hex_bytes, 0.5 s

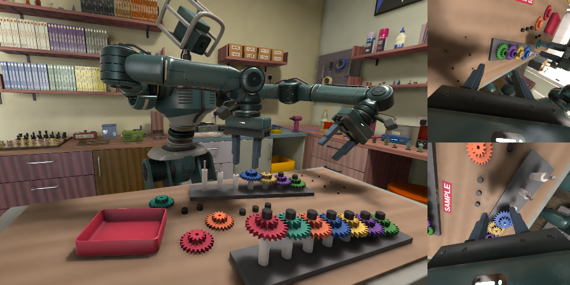R 88 161 529, 1 100 0, -79 0 62, 46. L 357 142 612, -67 74 -9, -74 -67 -8, 60. Base. Camera 278, 0 20 98, 100 -2 0

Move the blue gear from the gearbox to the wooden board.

5CC84788480080080094180080080080080080073D800800800
